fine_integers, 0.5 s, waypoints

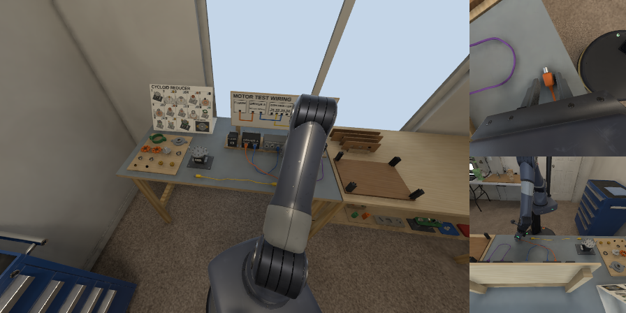R 363 -353 22, -26 -35 -90, -79 62 -2, 34. Base. Camera 16 126 762, 63 -23 -74, -33 -94 0
36302,-35289,2165,11932,-24565,2928,3375,0,0,0

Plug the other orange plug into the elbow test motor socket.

36207,-35362,1847,12036,-24518,2946,0,13,-5,-2
